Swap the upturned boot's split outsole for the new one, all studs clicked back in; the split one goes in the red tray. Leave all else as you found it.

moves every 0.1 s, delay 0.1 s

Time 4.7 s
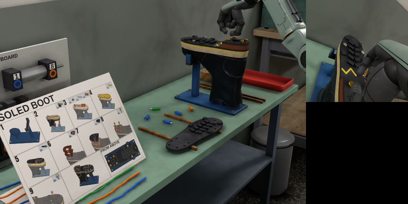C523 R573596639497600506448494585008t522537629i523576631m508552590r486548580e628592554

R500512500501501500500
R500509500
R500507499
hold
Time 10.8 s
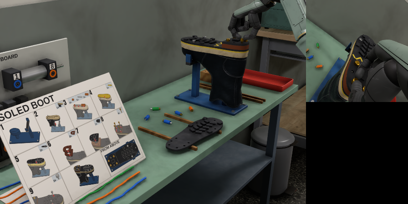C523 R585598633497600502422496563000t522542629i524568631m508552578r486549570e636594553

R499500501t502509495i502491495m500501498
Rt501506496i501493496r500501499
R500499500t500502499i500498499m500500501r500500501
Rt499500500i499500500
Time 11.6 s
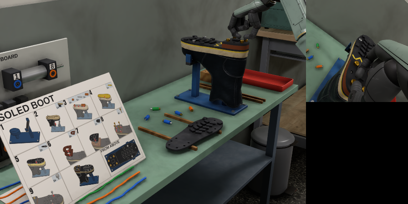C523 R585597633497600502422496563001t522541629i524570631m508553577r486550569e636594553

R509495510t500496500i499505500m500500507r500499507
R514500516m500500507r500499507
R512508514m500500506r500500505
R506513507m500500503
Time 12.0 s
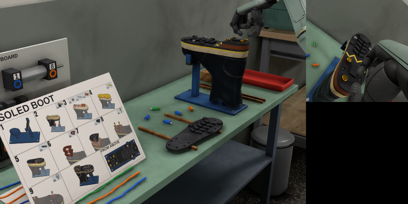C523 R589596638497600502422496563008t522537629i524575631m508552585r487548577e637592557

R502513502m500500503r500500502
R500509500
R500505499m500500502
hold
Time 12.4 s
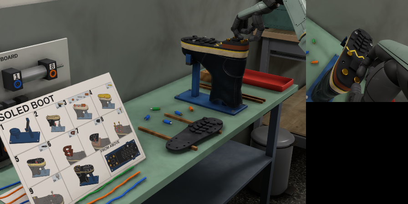C523 R590601639497600502422496563008t522536629i524575631m508552589r487548579e638593555

Ri500501500
R499501500
Rt500501500i500498500
R499500499t500505500i500496500
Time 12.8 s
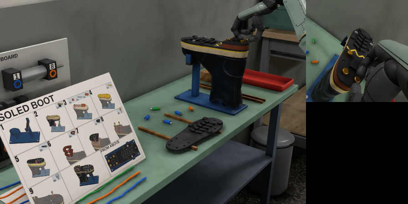C523 R590601639497600502422496563008t522536629i524575630m508552589r487548580e638593555

Ri500496500
R499501499i501495500
Rt500502500i501495500
Rt500497500i501495500
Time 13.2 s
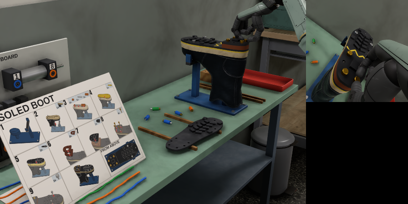C523 R590601639497600502422496563002t522541629i524571631m508552589r487548580e638593555

Rt500501498i500497498
Rt501510495i502490494m500500497r500501497
Rt502519490i503483489m500500496r500500496
Rt503519490i504482489
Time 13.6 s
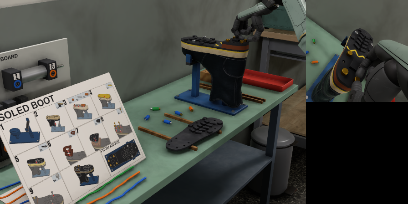C523 R589601639497600502422496563000t522541627i525569630m508552588r486549578e638593555

R500499499t502520490i503481489m500500496r500500497
R499497499i502480488m500500496r500500497
R500493500m500500496r500500497
R500490500t503518490i504482489m500500496r500501497
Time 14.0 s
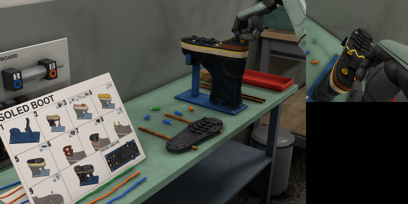C523 R589601639497600501422497563000t522542628i524568631m508552583r487549574e638593555

R500489500t503520488i504481487m500500496r500501497
R501491499m500500496r500501497
Rt503518489i504482488r500501497
Rt503514492i503486491m500501497r500501497
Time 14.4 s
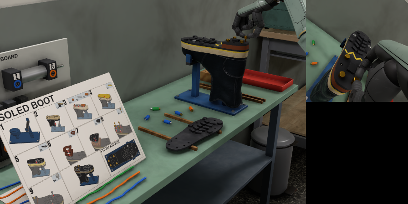C523 R590597639497600502422496563000t522542629i525569631m508552577r486550569e637593556

R499501501t502510495i502490494r500501497
Rt502508496i499491495m500501498r500501498
Rm500501499r500501499
Rt501505498i500495498
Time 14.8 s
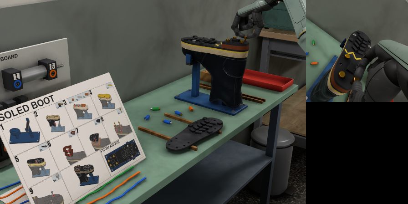C523 R589598639497600502422496563000t522542629i526568631m508553575r486551567e637593557

R500499500t500501500i505499500m500500501r500499501
Rt499500500i505500500m500499501r500499501
Ri503501500
R500497500t500499499
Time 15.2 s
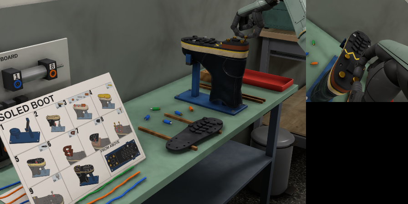C523 R589597639497600502422496563001t521541629i530569631m508553576r486551567e637593557

R499493501500499500500i500502499m500500501r500500501
R496493504501496500500t501495499i499506499m500499504r500499504
R493497508501492500500t501496500i498506500m500500507r500499506
R490499512500489501500i497504500m500500507r500498508
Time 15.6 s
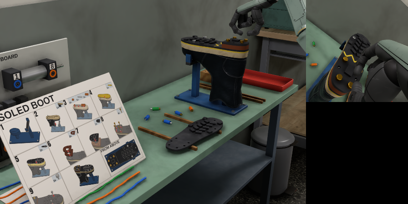C523 R588595640497600503419496559005t522538628i529574631m508552578r487550570e637592559

R487499515500486501500i496501500m500500507r500499507
R486500515501485501500m500500507r500499505
R486501514501486502500i497500500r500500503
R490505511501489502500r500500502
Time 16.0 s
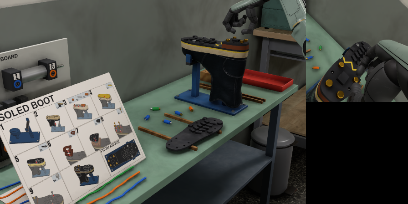C523 R582595646495600502409495541008t522537628i525576631m508552588r487548578e635587567

R495511506501494501500
R498513503
R499512500500499500500
R499508500
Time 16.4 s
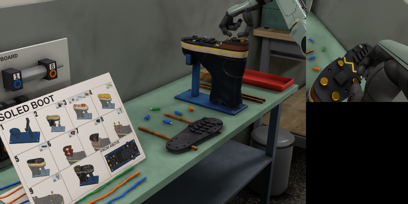C523 R580600649494600502406493533008t522537628i524576631m508553589r487548580e634586570

R500503500
hold
hold
hold
Rt500503501i500496500
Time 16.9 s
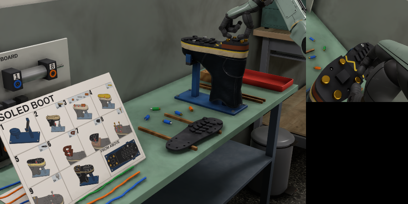C523 R580601649494600502406493533008t522537628i524576631m508553589r487548580e634586569

Rt500504501i500495500
Rt500504500i500495500
Ri501495500
Rt500498500i501495500
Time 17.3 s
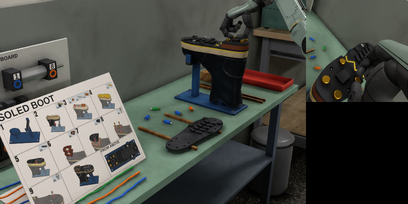C523 R580601649494600502406493533002t522540629i524571631m508553589r487548580e634586569

Rt501502498i501496498
Rt502511494i502490493m500500497r500500497
Rt502519490i503484489m500500496r500500496
R500498499t502519490i503483489
R500494499t502520490i503481489m500500496r500500497
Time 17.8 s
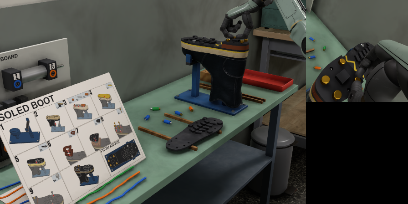C523 R580601649494600502406494533000t523541627i525569630m508553587r487548577e634586569

R500491499i503480488m500500496r500500497
R500489500t502521489i503479487m500500496r500500497
R500493500m500500496r500501497
R500497500m500500496r500501497
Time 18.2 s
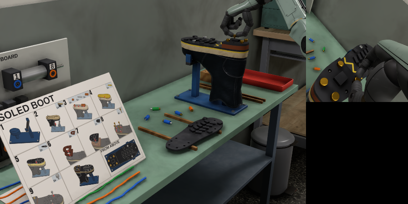C523 R580598649494600502406493533000t522542628i524569631m508553582r487548573e634585570

hold
Rm500501497r500501497
hold
Rt501511495i502489494m500500499r500500499
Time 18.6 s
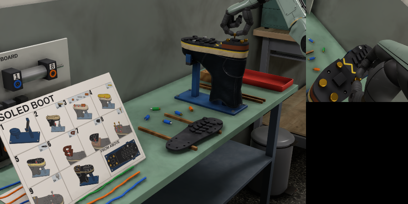C523 R580598649494600502406493533000t522542629i524568631m508553577r487550569e634585571

R500499500t501500500i500499500m500499502r500499502
Rt500499500i500501500m500499502
Rt500499500
R499498501t500499499i500501499
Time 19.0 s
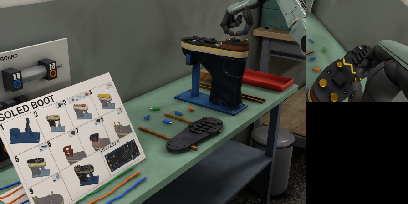C523 R580597649494600502406493533001t522540629i524569632m508553578r487549570e634585571

R498494502
R492493507500499501500t500495499i499505499
R484496516501497501500t500495500i499507500m500500505r500499504
R476500525501495501500t500497501i499505500m500500507r500499506
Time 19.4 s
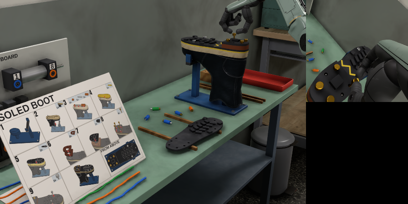C523 R578595650493600502406493532004t522539628i524571631m508553578r487549571e633584573

R469502531500494501500t500501501m500500507r500500507
R467502533500494501500m500500506r500500505
R468502532501495502500
R471503529502495502500i500499500m499500503
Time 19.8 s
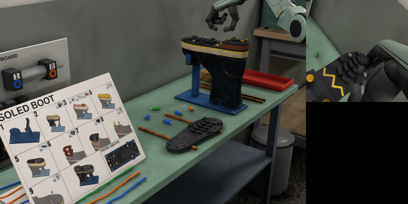C523 R564596665492600501403492523008t522537629i523576631m508552587r487548579e625570587

R474504526502495502500r500500501
R479507521501496501500m500500501
R488511513501498501500
R496514505
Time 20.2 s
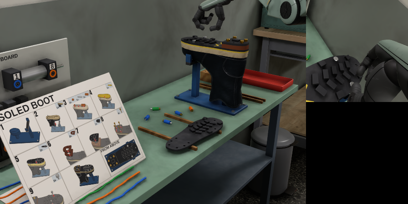C523 R554598674490600501402490517008t522537629i523576631m508552589r487548580e620561595

R500515501
R501514499
R500512500
R500509500
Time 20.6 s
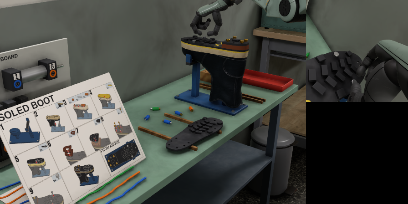C523 R553604675490599502402489516008t522537629i523576631m508552589r487548580e620560595

R500505500
hold
hold
Rt500501500i500498500
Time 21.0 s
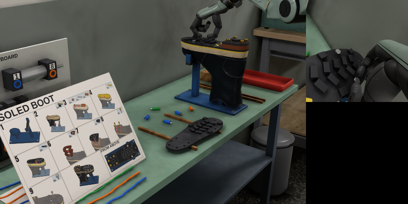C523 R553607675489599502402489516007t522537629i524575631m508552589r487548580e620561594

Rt501504500i501495500
hold
Rt500504499i500495500
Rt500499499i500495500
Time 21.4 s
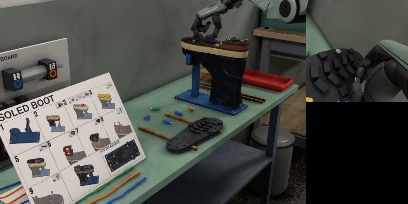C523 R553607675489599502402489516002t522540629i524571630m508552589r487548580e620561594

Rt500499499i500499499
Rt501508496i502492495m500500498r500500498
Rt502516492i503486491m500500496r500500496
R500499500t502517491i503484491
R500495500t502517491m500500496r500500496
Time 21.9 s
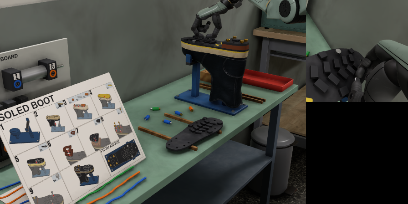C523 R553607675489599502402489516000t523541628i525569630m508552587r487548578e620561594

R500489500t502519490i503481489m500500496r500500497
R500483499t501520489i502480488m500500496r500500497
R500479500t502522488i502479487m500500496r500501497
R501484499m500500496r500501497
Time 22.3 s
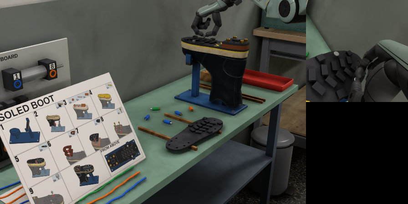C523 R553603676489599502402489516000t522542629i526568631m508552582r487548573e620561595

R500488500
Rt504522487m500501497r500501497
hold
R500499500
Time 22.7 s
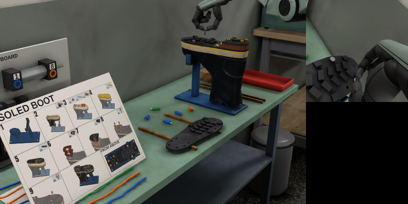C523 R553598675490599502402489516000t522542629i525568631m508553578r487550570e620560595

Rm500501499r500502498
Rm500501499
Rt503518490i502483490m500501498
R500500496t503514493i502487493m500501497r500501498
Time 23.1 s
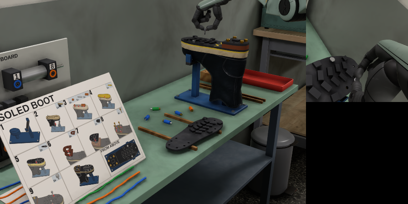C523 R553598675490599502402489516001t522542629i526568631m508554576r487552567e620559595

R500500491500501500500t503511494i501490494m500500498
R500499480500502500500r499500500
R501498469500503500500m500499501r500500501
R501497462500504500500t502512494i500488493
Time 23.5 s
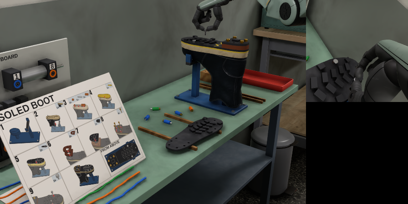C523 R553598671490599502402489518001t522541629i526568631m508555574r486552566e620564592

R501497459499505500500t502515492i501487492m500500502
R501497455499505500500t502518490i503484490r500499501
R501498451499505500500t503520489i504483489
R502500448499506500500t503522487i504481487
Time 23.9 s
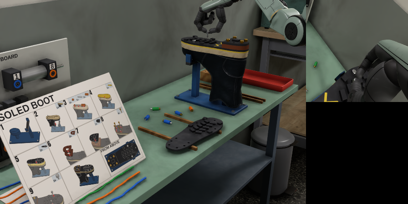C523 R554596653489599503404489525001t523541629i524568631m508554576r486552567e622578577

R501504447498506500500i504480487
R501508447498506500500
R501513448499506500500
R501519450499507500500
